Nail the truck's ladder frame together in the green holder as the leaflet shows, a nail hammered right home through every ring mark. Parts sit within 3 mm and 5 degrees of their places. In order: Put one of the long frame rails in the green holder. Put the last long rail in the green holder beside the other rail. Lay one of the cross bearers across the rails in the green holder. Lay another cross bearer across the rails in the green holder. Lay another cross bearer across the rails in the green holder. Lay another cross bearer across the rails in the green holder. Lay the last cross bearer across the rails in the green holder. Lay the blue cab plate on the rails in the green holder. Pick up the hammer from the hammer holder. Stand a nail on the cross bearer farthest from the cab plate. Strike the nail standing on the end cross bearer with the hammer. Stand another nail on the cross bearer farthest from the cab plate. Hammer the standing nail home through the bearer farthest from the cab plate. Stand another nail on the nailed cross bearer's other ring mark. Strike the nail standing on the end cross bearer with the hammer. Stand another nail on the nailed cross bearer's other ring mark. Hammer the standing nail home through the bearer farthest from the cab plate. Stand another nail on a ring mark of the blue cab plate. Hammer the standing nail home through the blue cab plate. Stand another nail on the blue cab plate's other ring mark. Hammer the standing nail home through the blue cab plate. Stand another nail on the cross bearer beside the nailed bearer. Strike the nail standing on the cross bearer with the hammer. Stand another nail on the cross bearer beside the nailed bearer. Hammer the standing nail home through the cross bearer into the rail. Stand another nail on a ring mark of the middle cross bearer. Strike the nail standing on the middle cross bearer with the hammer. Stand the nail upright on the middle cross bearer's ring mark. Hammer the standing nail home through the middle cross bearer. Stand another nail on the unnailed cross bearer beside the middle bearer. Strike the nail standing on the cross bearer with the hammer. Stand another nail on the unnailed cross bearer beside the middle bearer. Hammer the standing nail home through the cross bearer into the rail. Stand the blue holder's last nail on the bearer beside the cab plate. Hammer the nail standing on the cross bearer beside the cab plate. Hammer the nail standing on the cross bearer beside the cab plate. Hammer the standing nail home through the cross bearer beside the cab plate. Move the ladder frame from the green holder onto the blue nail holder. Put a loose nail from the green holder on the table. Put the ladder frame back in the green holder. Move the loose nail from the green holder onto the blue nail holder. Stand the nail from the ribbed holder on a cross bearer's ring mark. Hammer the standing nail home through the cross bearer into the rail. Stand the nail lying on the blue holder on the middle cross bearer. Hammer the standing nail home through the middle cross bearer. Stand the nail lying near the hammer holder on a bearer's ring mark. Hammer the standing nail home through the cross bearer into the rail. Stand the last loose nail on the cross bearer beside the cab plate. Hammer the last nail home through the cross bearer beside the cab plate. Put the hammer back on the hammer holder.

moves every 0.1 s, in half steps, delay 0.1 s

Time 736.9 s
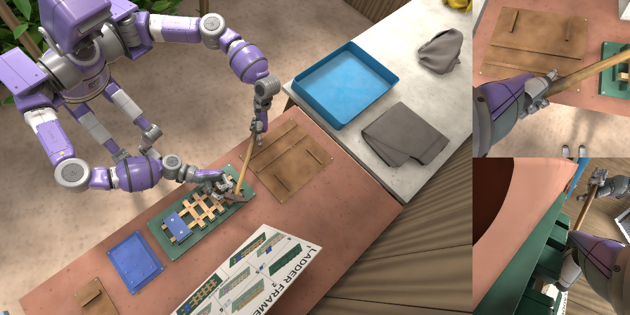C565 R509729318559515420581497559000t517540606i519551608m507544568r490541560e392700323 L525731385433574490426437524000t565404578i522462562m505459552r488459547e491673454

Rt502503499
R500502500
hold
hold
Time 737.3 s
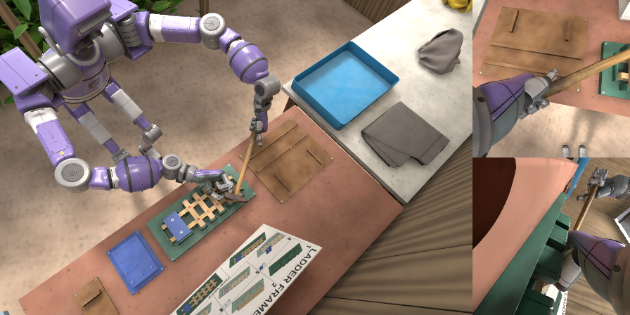C565 R509729318559514420581497559000t518540607i519551608m507544568r490541560e392701323 L525730385433574490426437524000t565404578i522462562m505459552r488459547e491673454

Rt500501499i500499499 L500500500
Rt499500500i500499500
Rt500499500i500501500
Rt500498500i500502500
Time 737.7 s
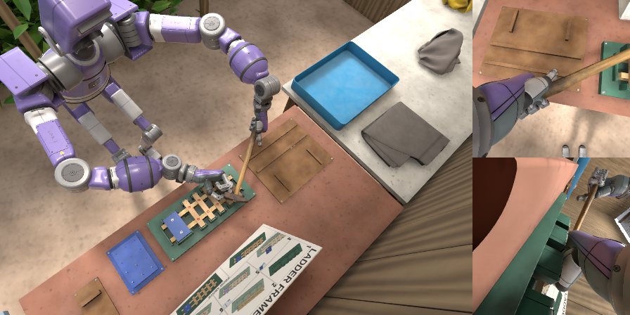C565 R509729318559515421581497559000t517540607i519551608m507544568r490541560e392701323 L525731385433574490426437524000t565404578i522462562m505459552r488459547e491673454

Rt501497500i500503500
Rt500495500i499507500m500500501r500500501
Rt500492500i499510500m500500502r500499503
Rr500499504
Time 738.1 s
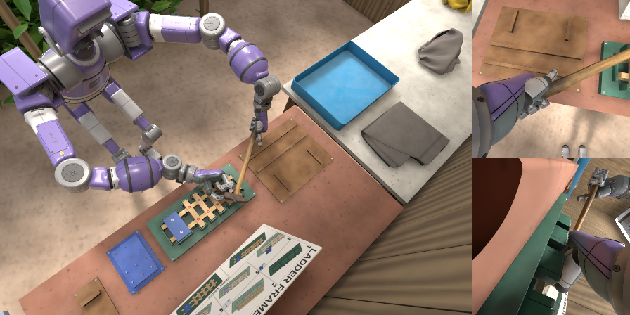C565 R509729318559515421581497559001t518535607i518558608m507544569r490541561e392701323 L525731385433574490426437524000t565404578i522462562m505459552r488459547e491673454

Rm500500502r500499504
Rm500500505
R493498509r500500502
R481494524
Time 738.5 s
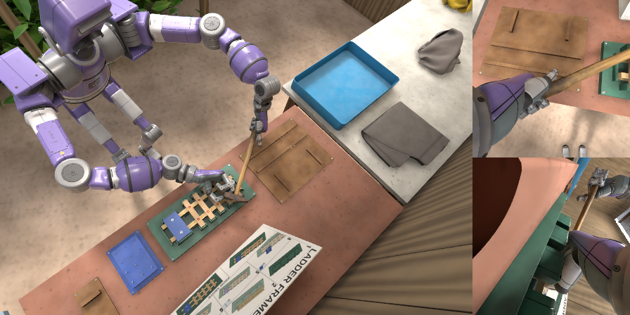C565 R509729318559515420581497559007t518531607i518563608m507544573r490540565e392701323 L525731385433574490426437524000t565404578i522462562m505459552r488459547e491673454

R479474530t500501500
R486444519
R491436489e490452483
R493450451e480458482
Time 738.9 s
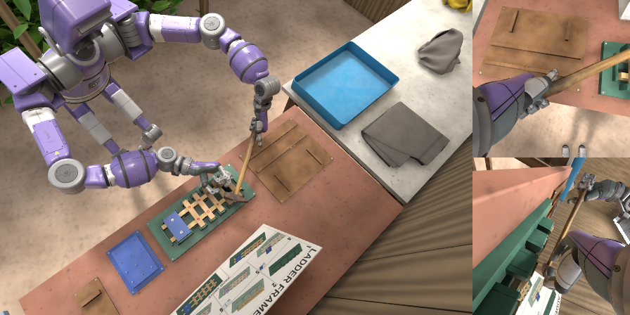C565 R505720321559514420581497559007t518531607i518563608m507544574r490540566e389694320 L525731385433574490426437524000t565404578i522462562m505459552r488459547e491673454

R493476435e477480485
R496498445e481496490 L500500500
R498508468
R500506486
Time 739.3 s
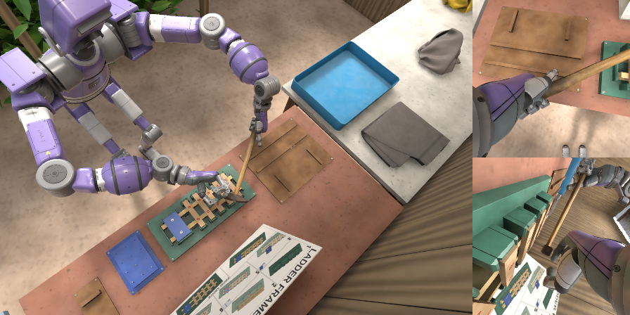C565 R505717310559515421581497559007t518531607i518563608m507544574r490540566e386692317 L525731385433574490426437524000t565404578i522462562m505459552r488459547e491673454

hold
hold
hold
hold
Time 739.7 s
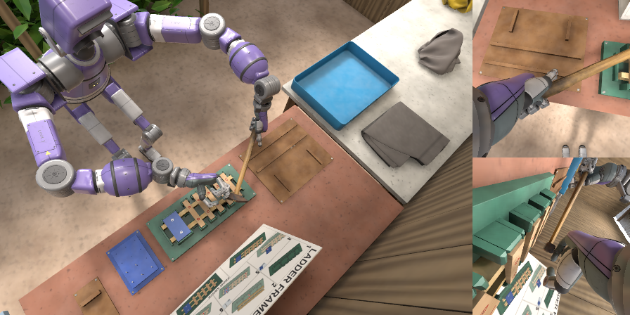C565 R505718310559515420581497559007t518531607i518563608m507544574r490540566e386693317 L525731385433574490426437524000t565404578i522462562m505459552r488459547e491673454

hold
R498502500502500498500
R498506502
R498508500
R500508500
